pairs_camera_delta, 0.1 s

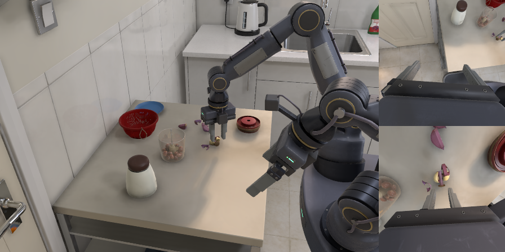R 102 38 1219, 4 85 53, 95 -20 26, 31. L 150 94 705, -46 60 65, 43 -50 76, 110. Base. Camera 1610, -3 -85 -53

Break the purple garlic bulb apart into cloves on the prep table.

R: position x=+0 y=+3 z=+2 rotation rx=-0.1 ry=-0.2 rz=-0.1 | L: position x=+0 y=+0 z=+0 rotation rx=+0.0 ry=+0.0 rz=+0.1 | base forward=+0 left=+0 turn_left=+0.0
